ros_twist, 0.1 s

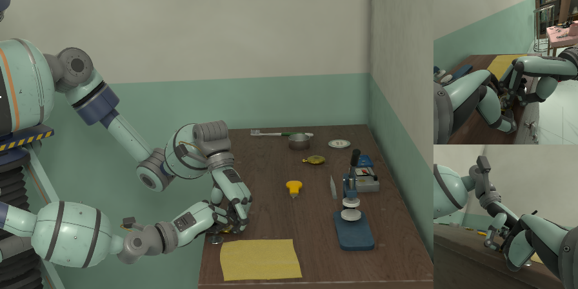R 561 270 14, -9 82 -57, 41 55 73, 0, tips 21 44 80, 17 46 124, 6 43 75, -10 40 66. L 571 276 -1, -1 -24 -97, -100 0 1, 28, tips 18 -17 108, 16 -74 107, 6 -45 63, -11 -43 56. Camera 1538 -554 680, -71 61 -35, 66 75 -6

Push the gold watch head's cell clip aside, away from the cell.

right_twist: {linear: {x: -0.003, y: 0.002, z: 0.002}, angular: {x: 0.00, y: 0.00, z: 0.00}}
right_gripper: {position: 0.000}
right_thumb: {thumb_x: 0.000, thumb_y: 0.000, thumb_z: 0.000}
right_index: {index_x: 0.000, index_y: 0.000, index_z: 0.000}
right_middle: {middle_x: 0.000, middle_y: 0.000, middle_z: 0.000}
right_ring: {ring_x: 0.000, ring_y: 0.000, ring_z: 0.000}
left_twist: {linear: {x: 0.000, y: 0.000, z: 0.000}, angular: {x: 0.00, y: 0.00, z: 0.00}}
left_gripper: {position: 0.013}
left_thumb: {thumb_x: 0.000, thumb_y: 0.000, thumb_z: 0.000}
left_index: {index_x: 0.000, index_y: 0.000, index_z: 0.000}
left_middle: {middle_x: 0.000, middle_y: 0.000, middle_z: 0.000}
left_ring: {ring_x: 0.000, ring_y: 0.000, ring_z: 0.000}
